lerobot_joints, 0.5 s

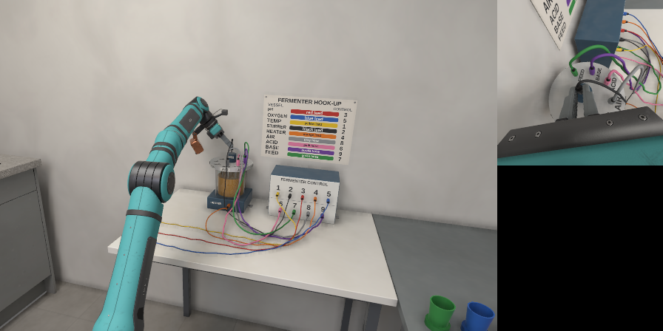R joints -13 33 46 -40 88 -110, 1003 75 301, 33 -58 -74, -87 -50 0, 12. Camera -336 -468 652, 91 30 -30, 33 -94 4
{"j1.pos": -13.3, "j2.pos": 32.6, "j3.pos": 45.5, "j4.pos": -40.3, "j5.pos": 87.7, "j6.pos": -109.9, "grip.pos": 11}

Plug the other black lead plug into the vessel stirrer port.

{"j1.pos": -13.3, "j2.pos": 32.1, "j3.pos": 47.7, "j4.pos": -40.3, "j5.pos": 86.4, "j6.pos": -108.9, "grip.pos": 0}
